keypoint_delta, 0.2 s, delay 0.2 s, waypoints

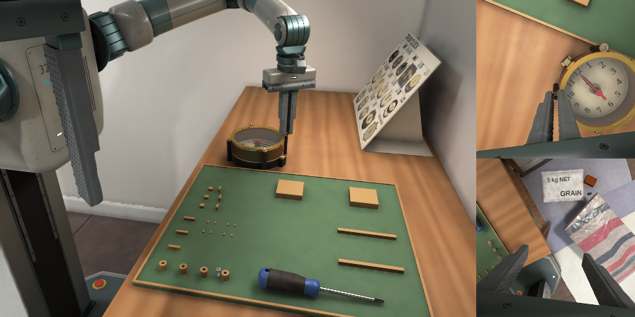R -156 161 216, 0 100 0, -74 0 -67, 92. L 129 426 944, 0 100 1, -95 0 -30, 8. Base. Camera 508, 0 48 88, 100 0 0

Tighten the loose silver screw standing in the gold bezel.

R500499500 L500500501511501522488501478 B500500500
